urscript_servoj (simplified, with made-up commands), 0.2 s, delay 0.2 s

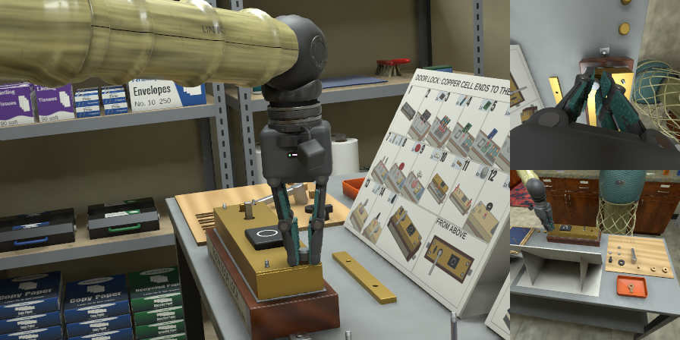R joints 109 67 66 113 -85 -81 149, 662 -378 103, 0 0 -100, -97 26 0, 13. Torso joints 643. Camera 509 -1206 381, 12 97 -21, 99 -14 -8
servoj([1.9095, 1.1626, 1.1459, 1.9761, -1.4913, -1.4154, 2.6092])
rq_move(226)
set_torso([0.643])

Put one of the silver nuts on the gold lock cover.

servoj([1.9124, 1.1607, 1.1467, 1.9752, -1.4901, -1.4218, 2.4397])
rq_move(192)
